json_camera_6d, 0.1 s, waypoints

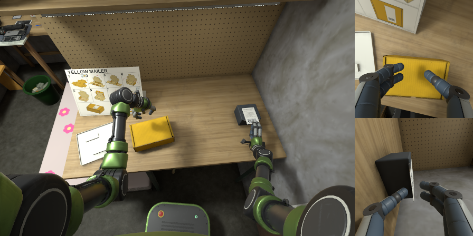R 446 43 1020, 12 -85 51, 0 -51 -86, 23, tips 0 -21 145, 12 20 147, -12 20 147. L -176 -20 951, -5 37 93, 96 -24 15, 40, tips 0 29 146, 12 -28 147, -12 -28 147. Base. Camera 974, 0 -52 -86
{"right": {"position": [0.446, 0.043, 1.020], "rotation": [-0.993, -0.098, 0.061, -0.003, -0.509, -0.861], "gripper": 0.023, "thumb": [0.000, -0.021, 0.145], "index": [0.012, 0.020, 0.147], "middle": [-0.012, 0.020, 0.147]}, "left": {"position": [-0.176, -0.020, 0.951], "rotation": [-0.277, -0.899, 0.339, 0.959, -0.241, 0.145], "gripper": 0.040, "thumb": [0.000, 0.029, 0.146], "index": [0.012, -0.028, 0.147], "middle": [-0.012, -0.028, 0.147]}, "base": [0.000, 0.000, 0.000]}

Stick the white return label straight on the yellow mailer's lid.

{"right": {"position": [0.443, 0.028, 1.032], "rotation": [-0.994, -0.100, 0.054, 0.006, -0.519, -0.855], "gripper": 0.023, "thumb": [0.000, -0.021, 0.145], "index": [0.012, 0.020, 0.147], "middle": [-0.012, 0.020, 0.147]}, "left": {"position": [-0.176, -0.020, 0.950], "rotation": [-0.276, -0.900, 0.337, 0.960, -0.240, 0.144], "gripper": 0.040, "thumb": [0.000, 0.029, 0.146], "index": [0.012, -0.028, 0.147], "middle": [-0.012, -0.028, 0.147]}, "base": [0.000, 0.001, 0.000]}
